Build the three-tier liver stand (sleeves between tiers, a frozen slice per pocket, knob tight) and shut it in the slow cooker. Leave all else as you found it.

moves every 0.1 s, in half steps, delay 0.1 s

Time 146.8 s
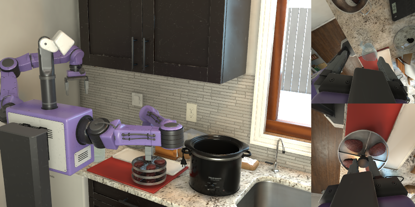C516 R490687667500600499537501593032e512628587 L391629749500600500592500538094e314588718

R500502500502652498500
R500502500502652498500e502504498
R500502500500652498500
R500502500500652498500
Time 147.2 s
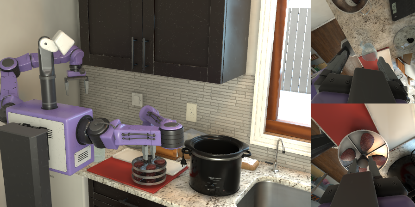C516 R490687667500600500594501535032e512628587 L391629749500600500592500538094e314588718

R502502500500652498500
R502502500500652498500
R502502500500652498500
R502502500500654498500
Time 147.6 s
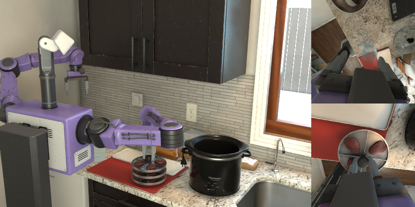C516 R490687667499600500589501455032e512628586 L391629749500600500592500538094e314588718

R502502500500654498500
R502502500498654498500
R502502500498652498500
R502502500498652498500e502500506
